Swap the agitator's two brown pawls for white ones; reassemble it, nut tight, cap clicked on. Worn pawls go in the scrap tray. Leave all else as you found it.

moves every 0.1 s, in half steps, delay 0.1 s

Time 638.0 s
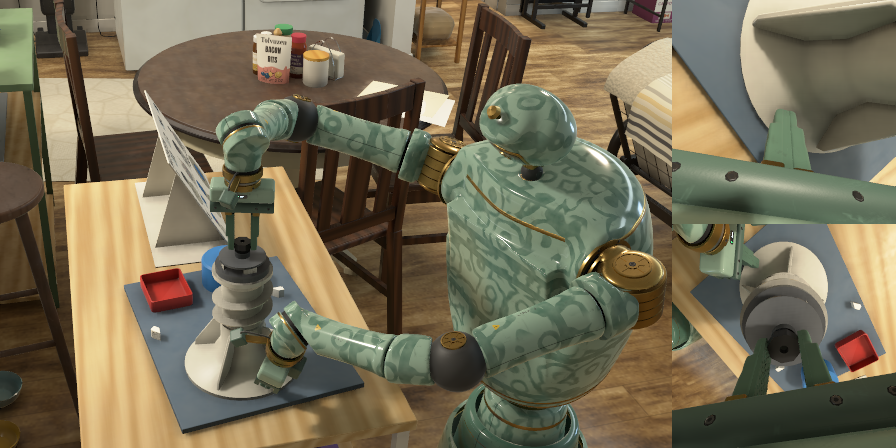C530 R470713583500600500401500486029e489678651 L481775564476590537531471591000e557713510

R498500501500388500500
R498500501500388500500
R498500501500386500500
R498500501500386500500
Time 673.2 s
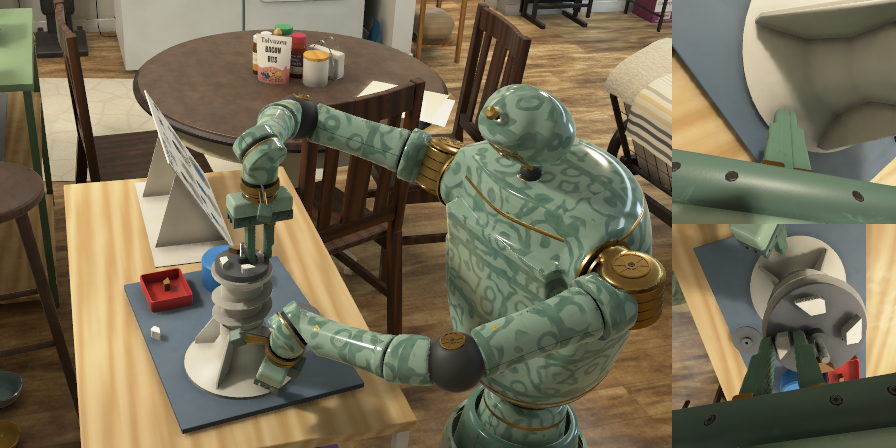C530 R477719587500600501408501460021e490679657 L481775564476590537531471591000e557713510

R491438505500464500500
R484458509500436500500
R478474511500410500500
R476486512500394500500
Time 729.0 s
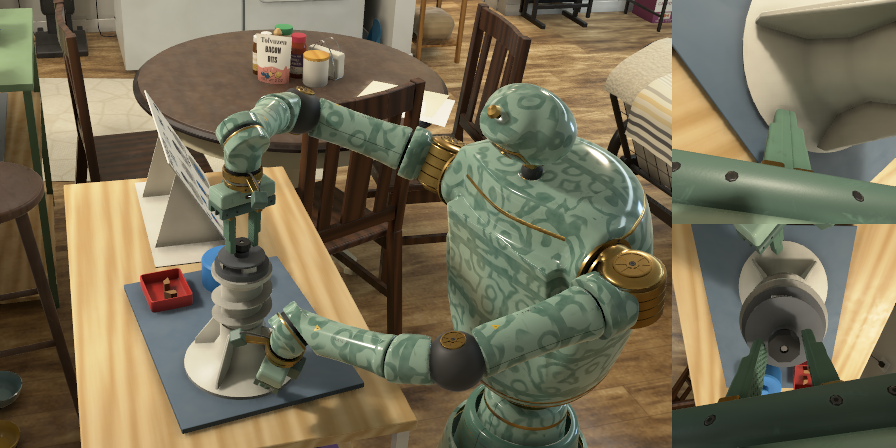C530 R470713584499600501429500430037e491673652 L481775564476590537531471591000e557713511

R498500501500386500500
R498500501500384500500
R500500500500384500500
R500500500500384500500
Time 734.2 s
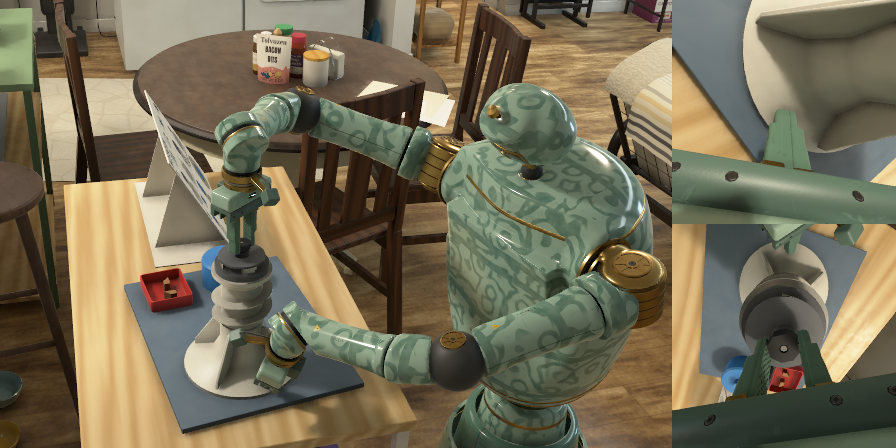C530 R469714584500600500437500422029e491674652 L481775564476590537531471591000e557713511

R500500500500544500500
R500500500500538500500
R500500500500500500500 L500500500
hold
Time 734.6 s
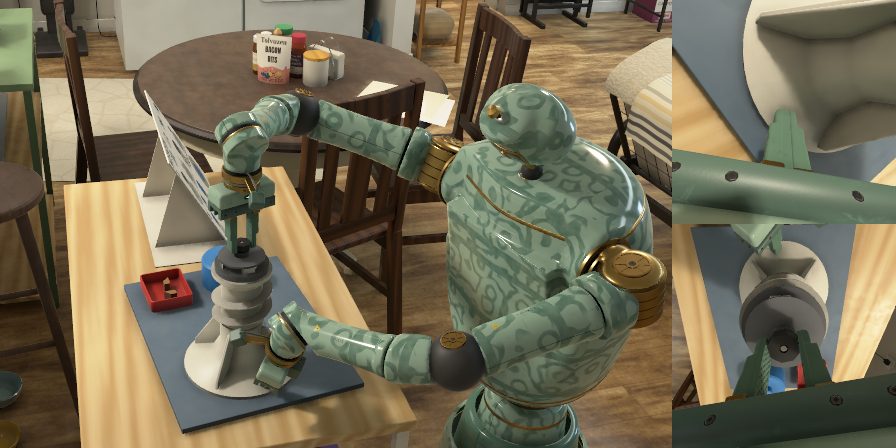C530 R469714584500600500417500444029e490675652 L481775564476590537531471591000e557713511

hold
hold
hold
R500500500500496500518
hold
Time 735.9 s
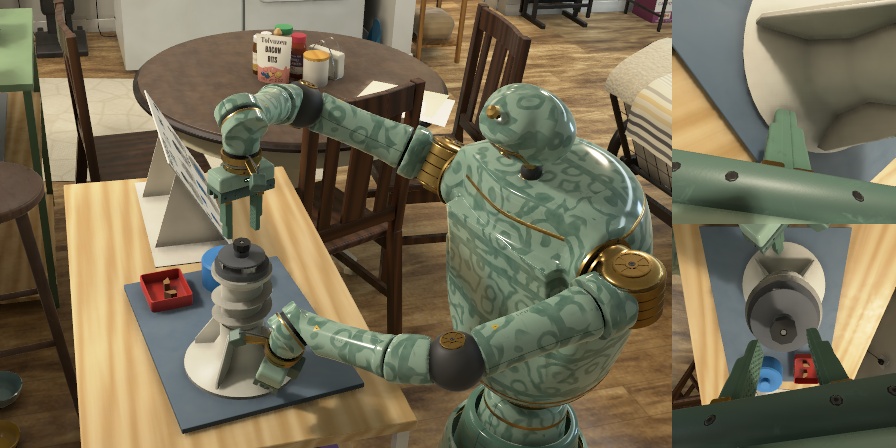C530 R469703586500600501421500439047e492669652 L481775564476590537531471590000e557713511

R475472605
R471492620
R470498623
R471500620
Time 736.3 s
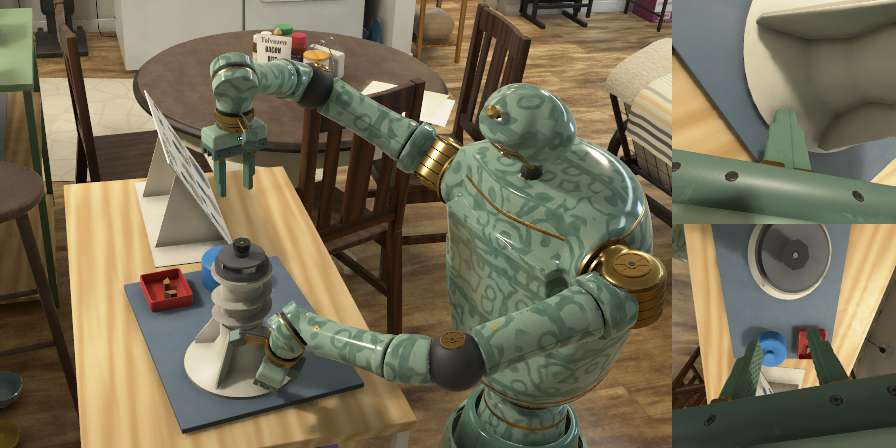C530 R463695607500600500421500439047e498665667 L481775564476590537531471591000e557713511

R471502620
R471512620
R473528618
R475556600
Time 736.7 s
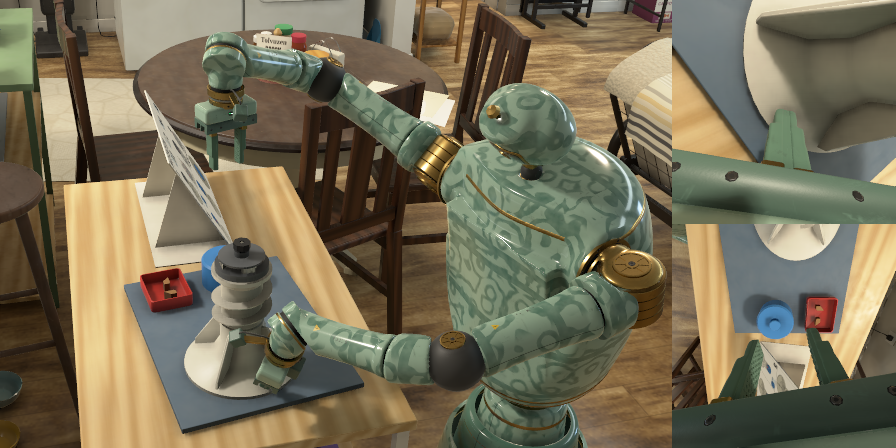C530 R457695634500600500421500439047e504668682 L481775564476590537531471591000e557713511

R482588575
R489610545
R496618520
R502620506
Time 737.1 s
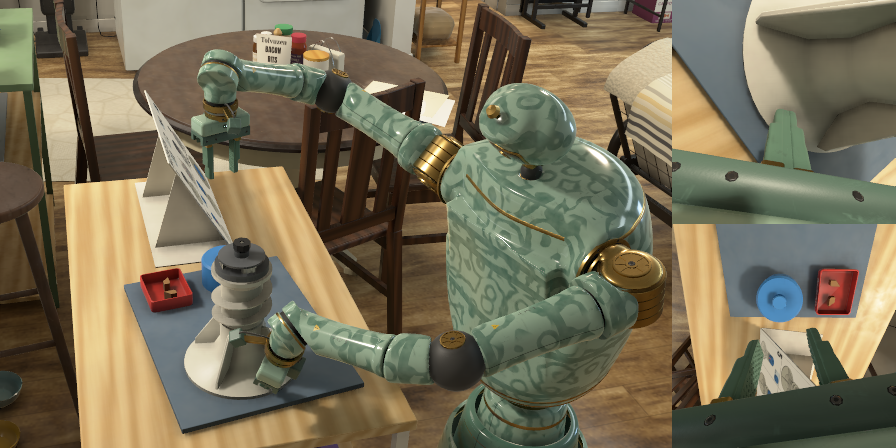C530 R452713651500600500421500439047e508680692 L481775564476590537531471591000e557713511

R503620501
R503612501
R501600502
R500578500
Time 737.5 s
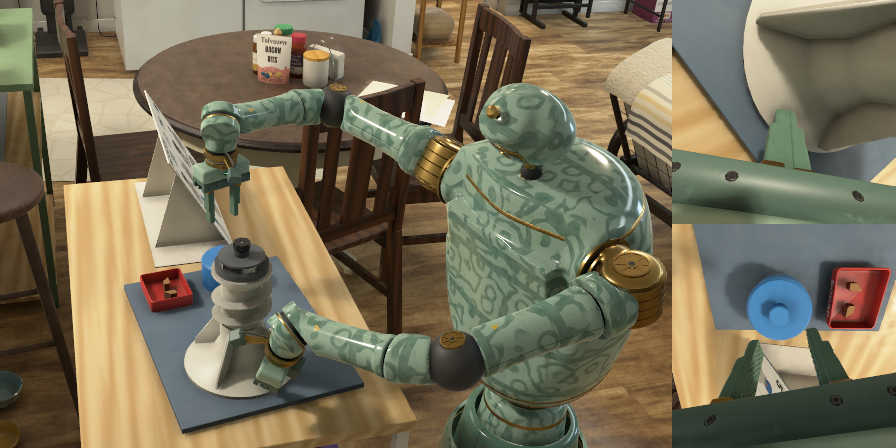C530 R452740651500600501421501439047e510689696 L481775564476590537531471591000e557713511

R502556499
R502534499
R501512502
hold
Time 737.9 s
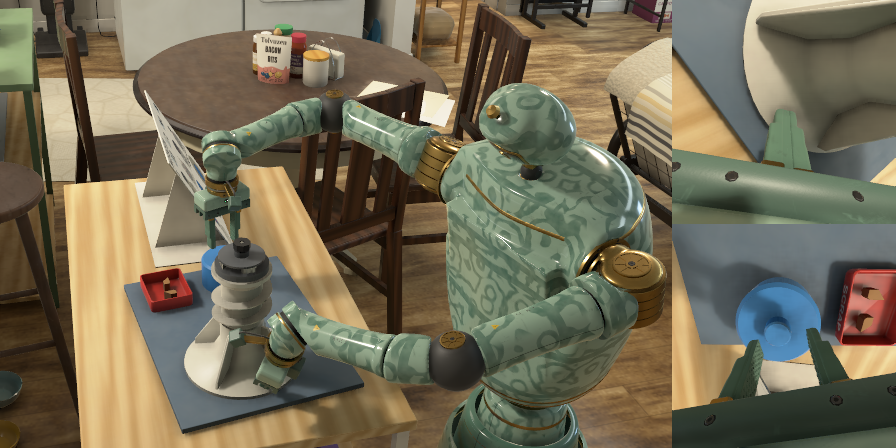C530 R452754651500600500421500439047e510692696 L481775564476590537531471591000e557713511

R500498500
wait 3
R502498499
hold
hold
R501498502
R503502510502500499500
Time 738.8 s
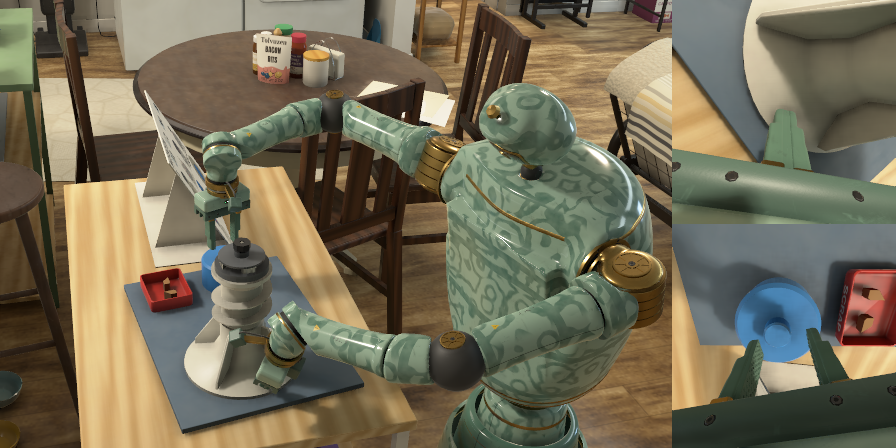C530 R452754651500600500421500439047e510692696 L481775564476590537531471591000e557713511

R505510517
R504522513
R502530506
R502524499501500502500
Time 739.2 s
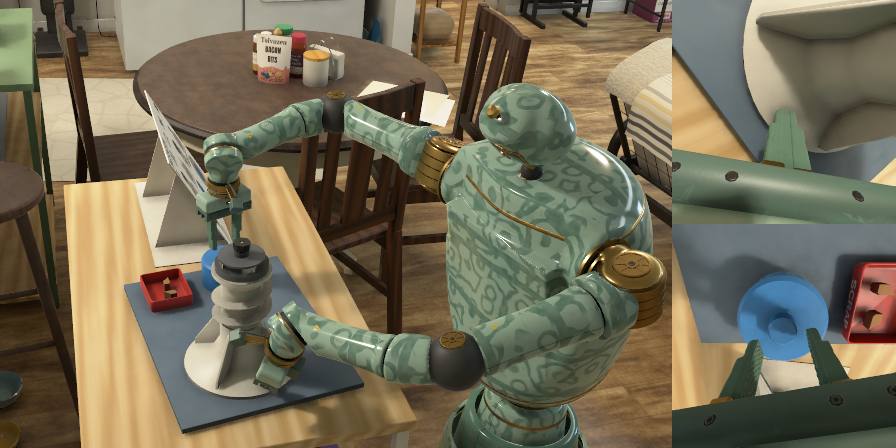C530 R453757654500600501421501439047e511693697 L481775564476590537531471591000e557713511

R502514499
R503506501
hold
hold
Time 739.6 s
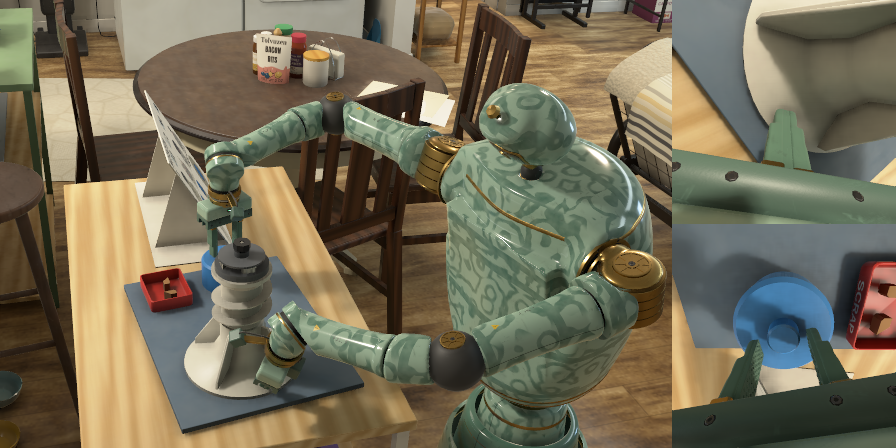C530 R453761654500600501421500439047e511694697 L481775564476590537531471591000e557713511

R500498500500500500475
hold
hold
hold
R501494497
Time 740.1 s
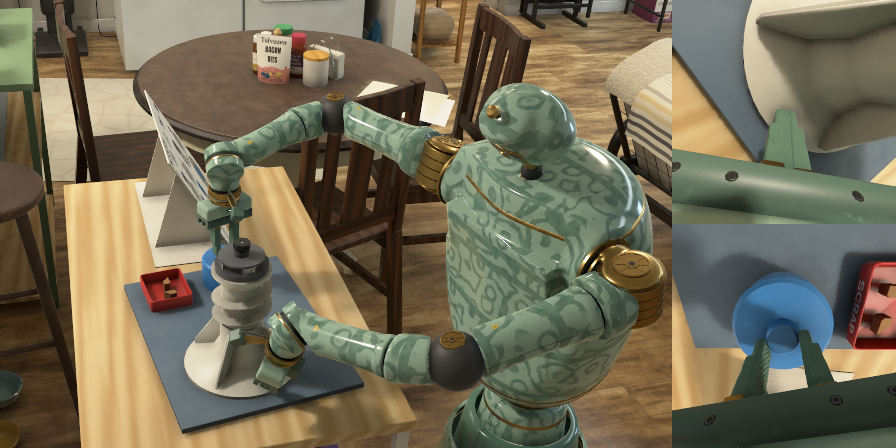C530 R453761654500600501421501439031e511694697 L481775564476590537531471591000e557713511

R503470489
R505440475
R511418455e488474489
R516408438e479466479
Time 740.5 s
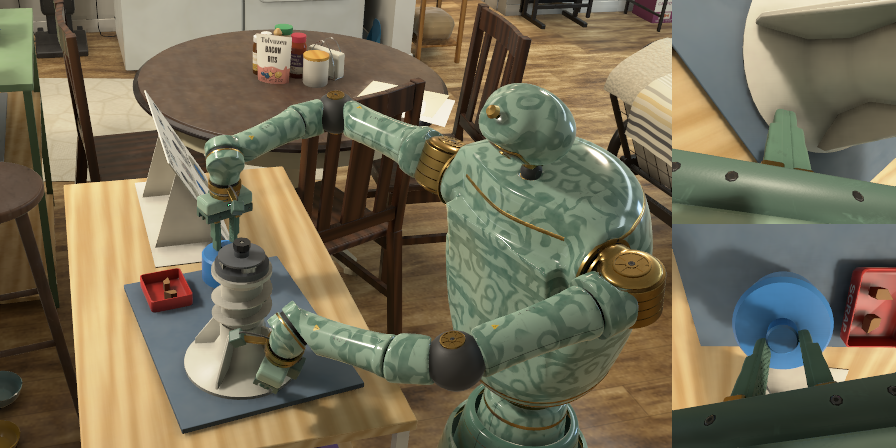C530 R453754651499600501421500439031e511692697 L481775564476590537531471591000e557713511

R518404431e476464472
R517406429e474464464
R515406428e475456460
R515404430
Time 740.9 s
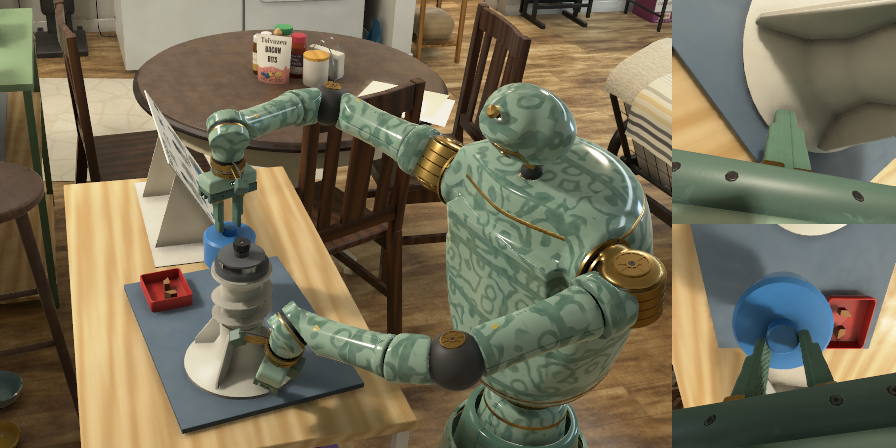C530 R457733637499600502421500439031e506685691 L481775564476590537531471591000e557713511

R515404430
R517406429
R517406429
R517408427
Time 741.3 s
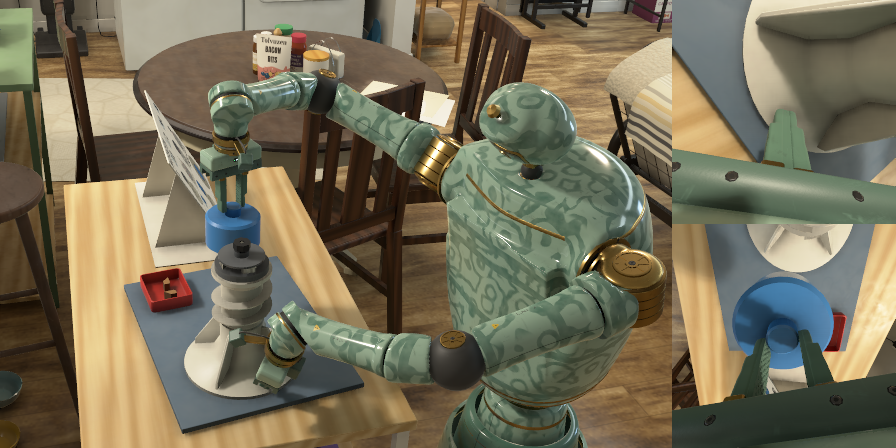C530 R461712621500600502421501439031e501673680 L481775564476590537531471591000e557713511

R519416421
R523426413
R524446404
R524470398
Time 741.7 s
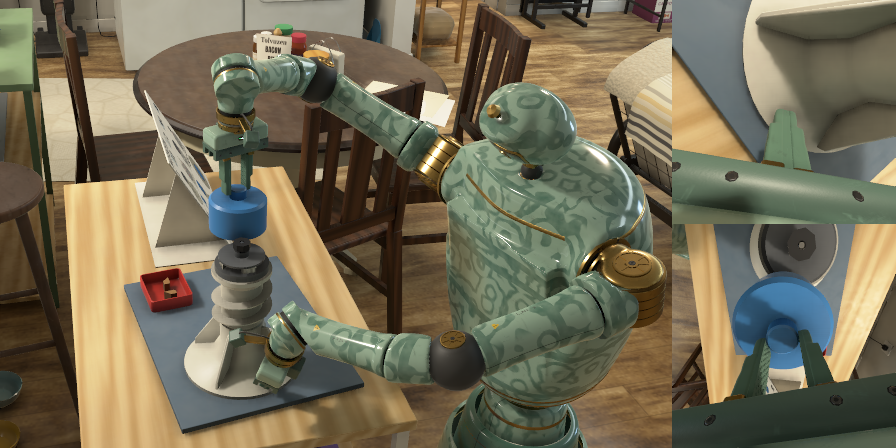C530 R465694604500600502421501439031e498661664 L481775564476590537531471591000e557713511

R521498407
R519520427
R511534456
R502540480
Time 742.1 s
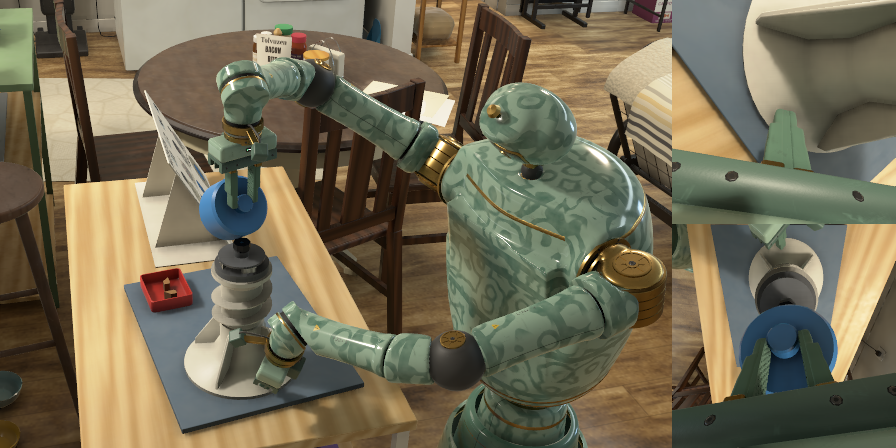C530 R470692584499600504421502439031e496658648 L481775564476590537531471591000e557713511

R499532496
hold
R497516503
hold
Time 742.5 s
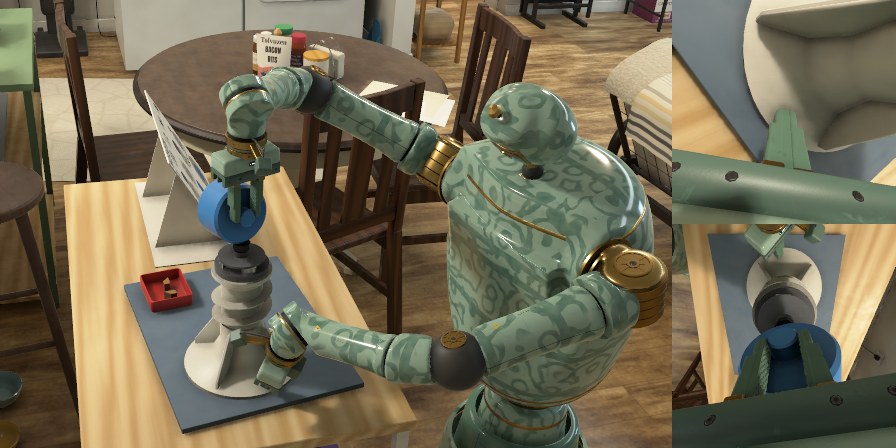C530 R471695581499600502421500439030e495660647 L481775564476590537531471591000e557713511

R495510504
R499492503
R501472504501500502500
R501460523
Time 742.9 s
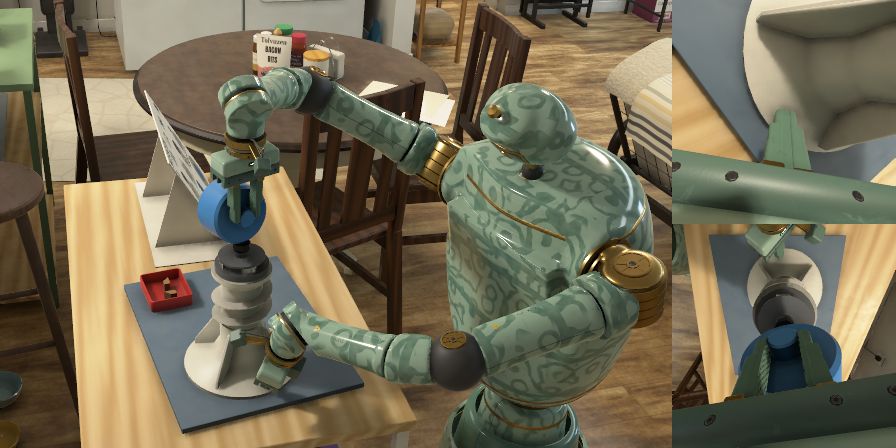C530 R471695581500600502421501439030e495660646 L481775564477590537531471591000e557713511

R498466545
R495484569
R493500584502502499500
R493508590502508499500
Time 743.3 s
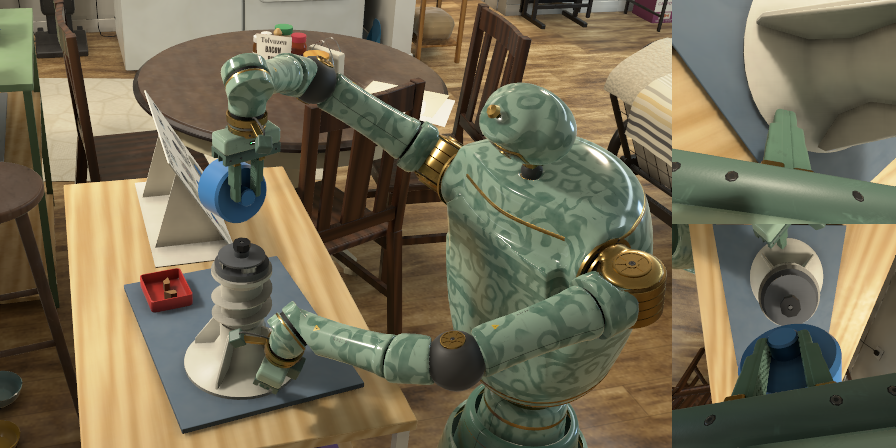C530 R471689590498600502421500439030e498657653 L481775564476590537531471591000e557713511

R493514590500514500500
R494528586499518498500
R494542580497522497500
R495556571485524492500
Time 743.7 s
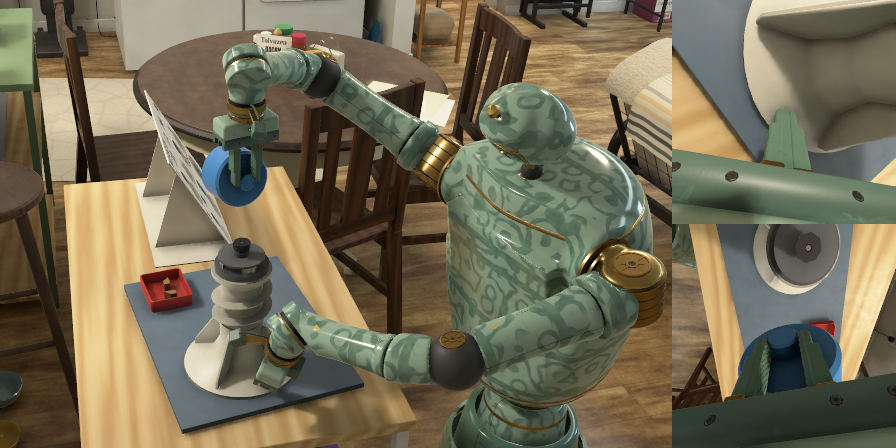C530 R469693609499600502415500447030e500662670 L481775564476590537531471591000e557713511

R497566562470526486500
R496576554454528481500
R497580543443528480500
R500582538435528481500
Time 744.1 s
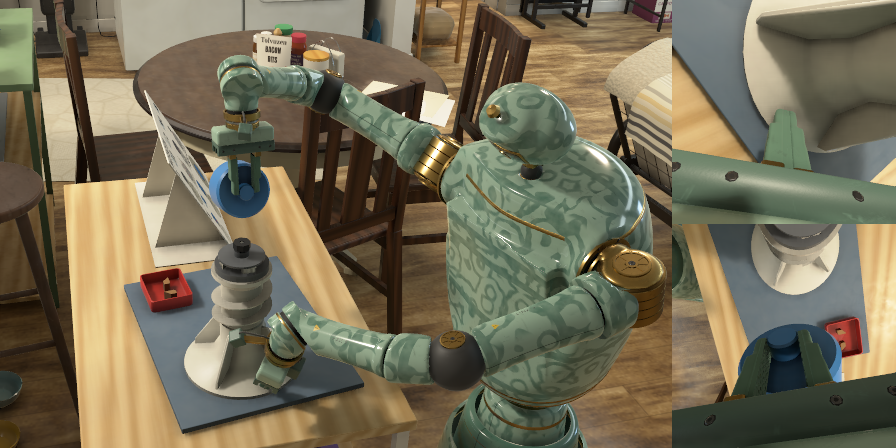C530 R467707623508597479406500465030e505679689 L481775564476590537531471591000e557713511

R500582534430526485500
R500582532429524487500
R499582530432522490500e574548548 Le498500501
R498586526439518494500
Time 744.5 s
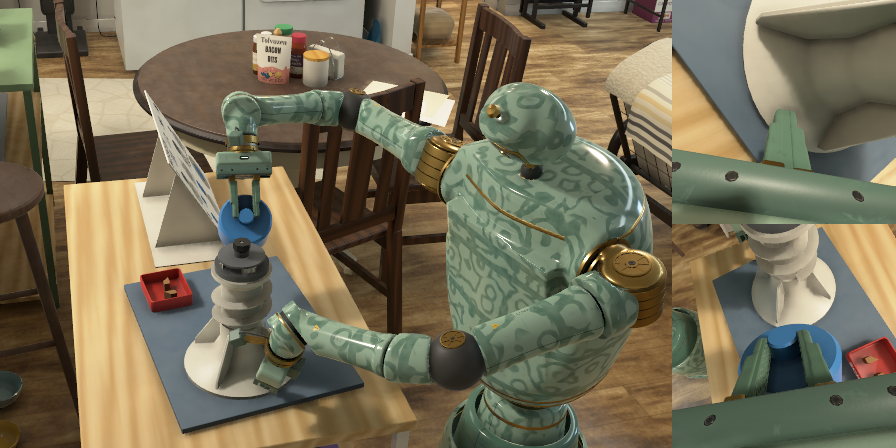C530 R467726631511572432401500484030e523695706 L481775564476590537531471591000e557713511

R498588520449514497500
R499582515468508498500
R499572511483504499500
R499556504
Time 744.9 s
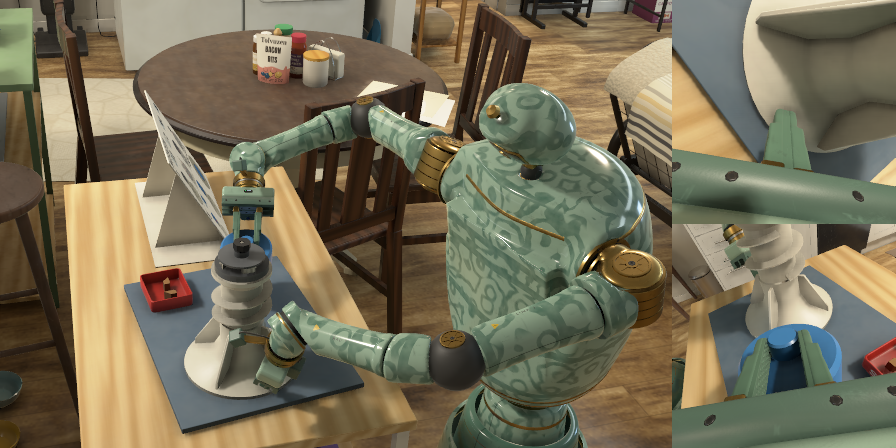C530 R466745635505541409400500495030e529701710 L481775564476590537531471591000e557713511

R501540502
R501520502e486490496
hold
hold
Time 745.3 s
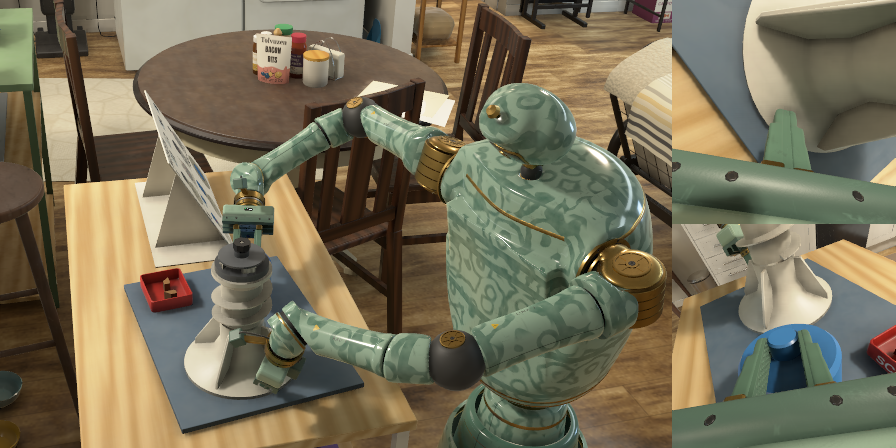C530 R466754636504539408400500496030e525699708 L481775564476590537531471591000e557713511

hold
hold
R502500499
R502504499
R500508500
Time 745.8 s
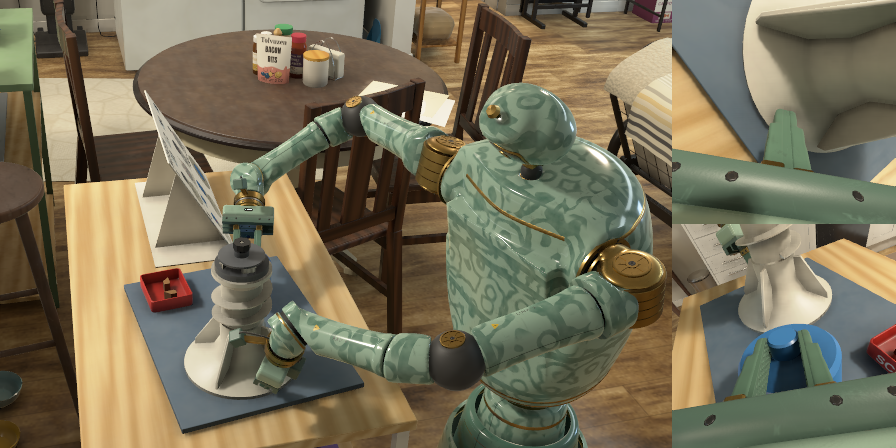C530 R466754636504539408400500495030e525699708 L481775564476590537531471591000e557713511

R500508500
R500508500
R500510500
R503510501
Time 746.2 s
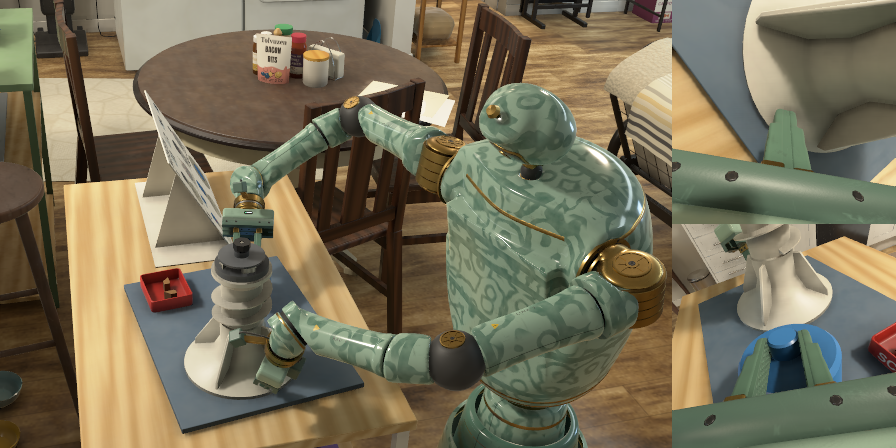C530 R466756636504539408400500495030e524699707 L481775564476590537531471591000e557713511

R503510501
R500510500
R500498500
hold
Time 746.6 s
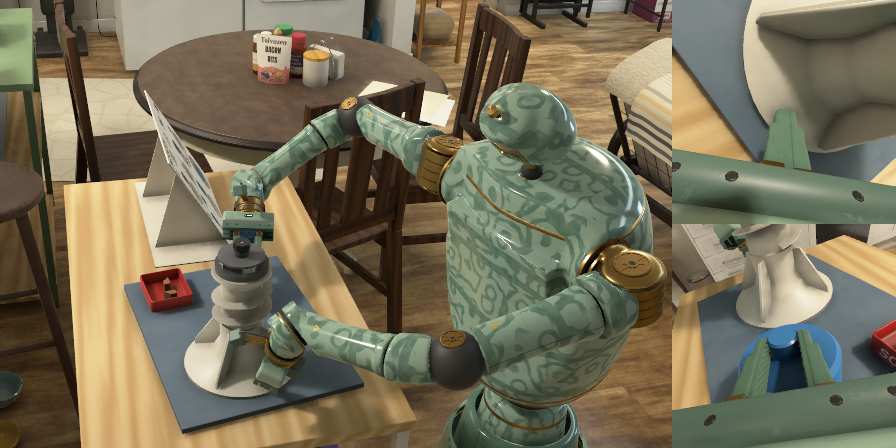C530 R466758636504538407400500496030e523699706 L481775564476590537531471591000e557713511

hold
hold
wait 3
R501502502
R500504506
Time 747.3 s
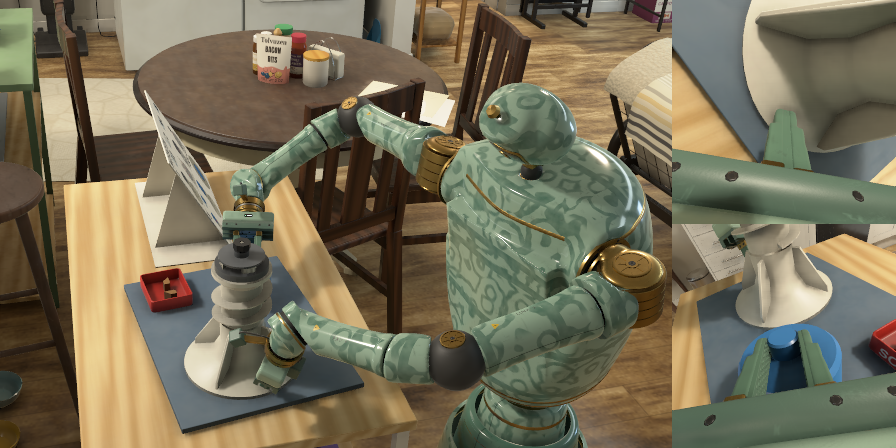C530 R466758636504539408400500495030e523699706 L481775564476590537531471591000e557713511

R501506510
R500508513
R500510513
R500510513
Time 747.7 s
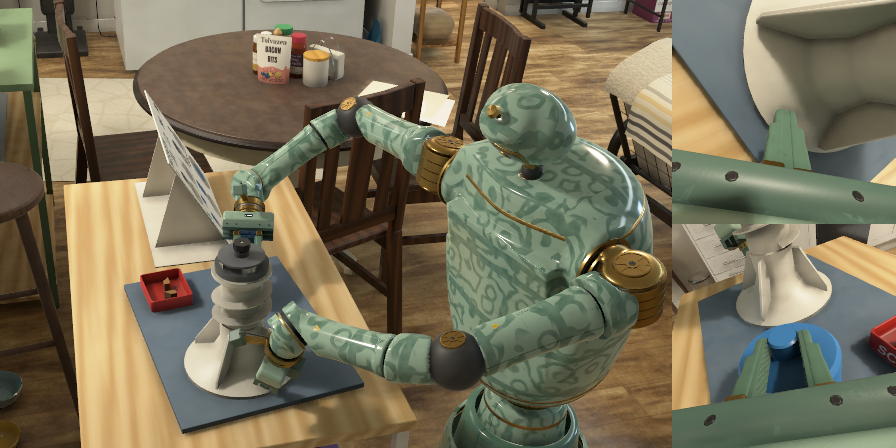C530 R466759638504537407400500495030e523699706 L481775564476590537531471591000e557713511

R500512513
R499512511
hold
hold
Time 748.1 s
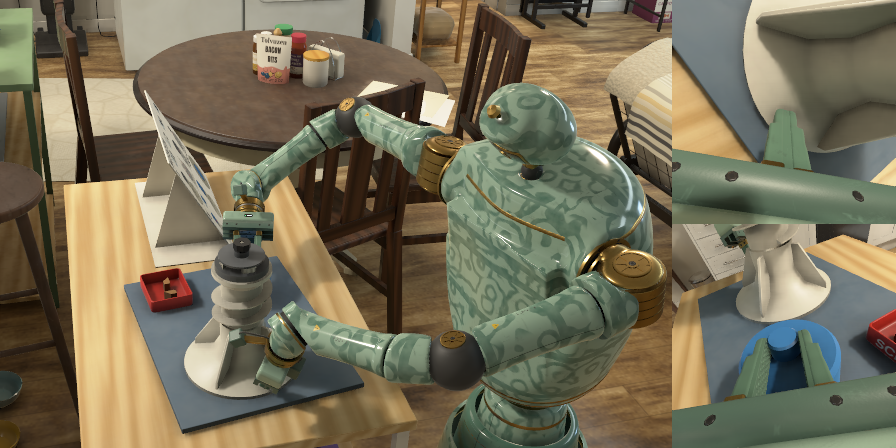C530 R466760640504537407400500495030e522699706 L481775564476590537531471591000e557713511

hold
R501504502504500501516
R501502502
hold
R501498502504500501500
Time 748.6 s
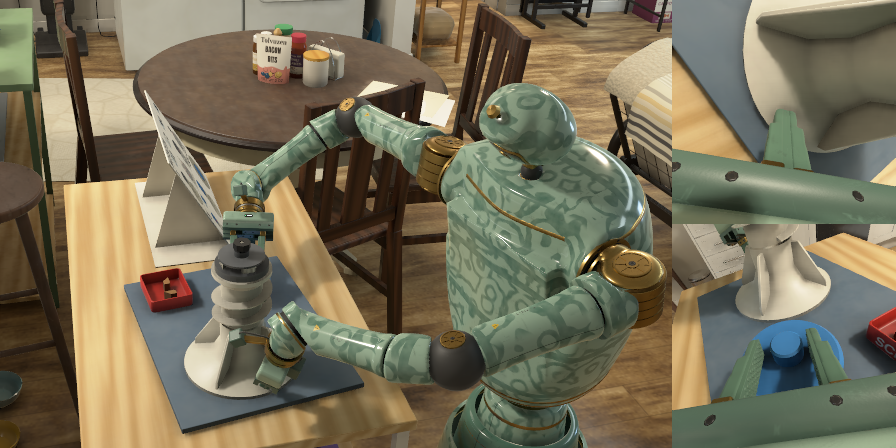C530 R466760640504538407400500495046e522699706 L481775564476590537531471591000e557713511

R502494499508500499500
R501490497516500499500
R501490497532500500500
R500488500545500502500
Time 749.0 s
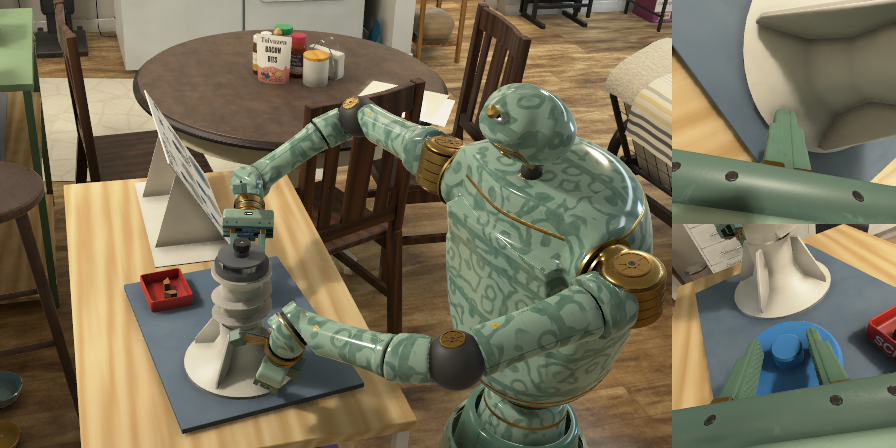C530 R466759640504544410400500495046e524699707 L481775564476590537531471591000e557713511

R500488500558500503500
R500490500566500502500
R498492501570500503500
R498494501570500503500
